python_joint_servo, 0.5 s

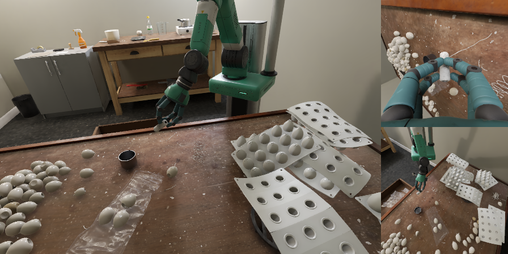R joints -6 30 118 -91 22 -56, 606 -31 117, 53 -31 -79, -66 44 -61, 0, tips 18 -7 146, 18 6 146, -18 18 147, -18 -17 147. Torso joints 705. Camera 1090 487 520, -66 -53 -53, -59 81 -7
arm.servo_j([-0.112, 0.524, 2.068, -1.587, 0.376, -0.978])
arm.gripper.move(0.000)
arm.move_thumb(0.018, -0.007, 0.146)
arm.move_index(0.018, 0.006, 0.146)
arm.move_middle(-0.018, 0.018, 0.147)
arm.move_ring(-0.018, -0.017, 0.147)
torso.move(0.705)

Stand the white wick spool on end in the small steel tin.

arm.servo_j([-0.028, 0.574, 1.939, -1.424, 0.243, -0.828])
arm.move_thumb(0.018, -0.006, 0.145)
arm.move_index(0.018, 0.004, 0.144)
arm.move_middle(-0.018, 0.013, 0.145)
arm.move_ring(-0.018, -0.011, 0.145)
